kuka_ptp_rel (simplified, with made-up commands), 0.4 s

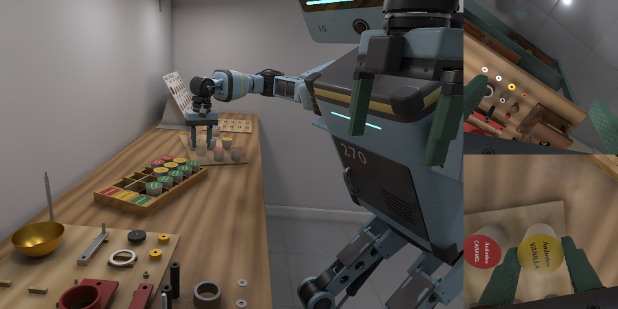R joints 99 90 -68 108 -91 89 -73, 404 -520 77, 0 -1 -100, 100 2 0, 44. L joints 18 127 42 114 132 -94 44, 385 311 327, 0 0 -100, 0 100 0, 110. Torso joints 339. Base. Camera 693 600 421, -33 -89 -31, -94 33 5

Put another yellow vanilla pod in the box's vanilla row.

R: PTP_REL {A1 7.70, A2 -10.50, A3 0.80, A4 -2.87, A5 -0.12, A6 9.22, A7 7.03}
R: GRIP(41.7)
L: PTP_REL {A1 -0.12, A2 -0.04, A3 -0.07, A4 0.11, A5 -0.09, A6 0.13, A7 0.03}
SET_torso({t1 1.1})
